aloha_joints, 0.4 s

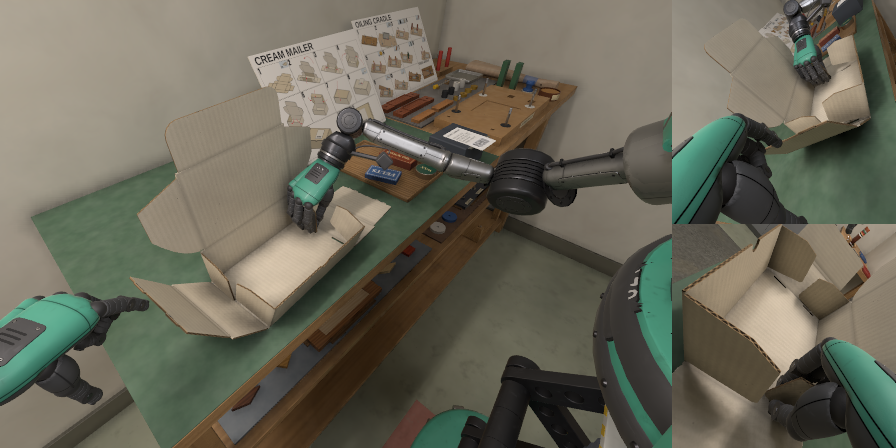R joints 51 18 -27 70 68 -83 -69, 581 -98 18, 13 6 -99, 4 100 6, 0, tips 18 41 123, 20 55 125, 4 52 126, -12 52 121, -27 50 109. L joints 36 51 -11 86 102 -76 -64, 539 291 120, 22 -29 -93, -33 87 -36, 61, tips 15 5 125, 15 -98 126, 6 -43 74, -10 -40 66, -21 -39 60. Torso joints 249. Base. Camera 213 290 477, 47 -60 -65, -79 -61 -1
[0.623, 0.892, -0.192, 1.508, 1.780, -1.320, -1.114, 0.63, 0.015, 0.005, 0.125, 0.015, -0.098, 0.126, 0.006, -0.043, 0.074, -0.010, -0.040, 0.066, -0.021, -0.039, 0.060, 0.884, 0.322, -0.478, 1.230, 1.185, -1.447, -1.203, 0.00, 0.018, 0.041, 0.123, 0.020, 0.055, 0.125, 0.004, 0.052, 0.126, -0.012, 0.052, 0.121, -0.027, 0.050, 0.109, 0.249, 0.000, 0.000, 0.000]

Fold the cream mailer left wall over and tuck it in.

[0.502, 0.918, -0.121, 1.585, 1.808, -1.257, -1.097, 0.54, 0.015, 0.000, 0.125, 0.015, -0.091, 0.125, 0.006, -0.043, 0.074, -0.010, -0.040, 0.066, -0.021, -0.039, 0.060, 0.878, 0.307, -0.487, 1.173, 1.178, -1.420, -1.242, 0.00, 0.016, 0.049, 0.121, 0.020, 0.048, 0.123, 0.005, 0.049, 0.124, -0.012, 0.052, 0.121, -0.028, 0.050, 0.110, 0.248, 0.000, 0.000, 0.000]
